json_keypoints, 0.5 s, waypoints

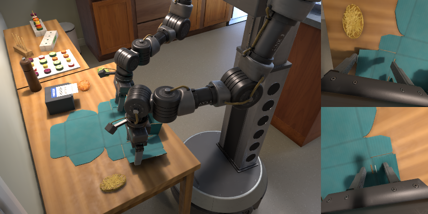R 494 -112 20, 28 0 -96, -6 -100 -2, 50. L 513 169 46, 15 -6 -99, -6 -100 5, 97. Base. Camera 626 727 707, -27 -71 -65, -93 37 -2
{"right": {"points": [460.3, -112.3, 134.8, 495.9, -76.8, 20.3, 491.4, -147.1, 18.8]}, "left": {"points": [495.7, 175.8, 164.7, 509.8, 110.6, 49.0, 516.8, 227.6, 43.4]}, "base": [0.0, 0.0, 0.000]}

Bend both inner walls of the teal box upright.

{"right": {"points": [460.8, -114.2, 129.2, 496.1, -77.5, 15.1, 491.7, -147.4, 12.7]}, "left": {"points": [467.7, 139.6, 170.2, 506.0, 92.8, 59.5, 511.1, 170.1, 55.8]}}
